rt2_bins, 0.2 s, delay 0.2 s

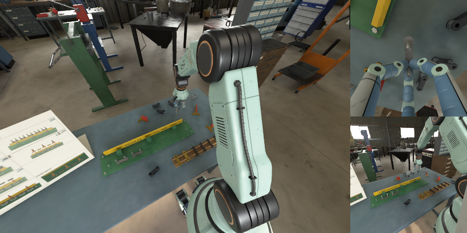R 498 -106 73, 1 0 -100, 100 -2 1, 2, tips 0 -9 146, 9 5 146, -8 4 145. Base. Head -28 52. Camera 40 174 643, 54 -29 -79, -47 -88 0

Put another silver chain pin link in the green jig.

0 107 161 130 129 123 109 255 128 128 128 128 128 128 128 128 128 128 128 128 128 128
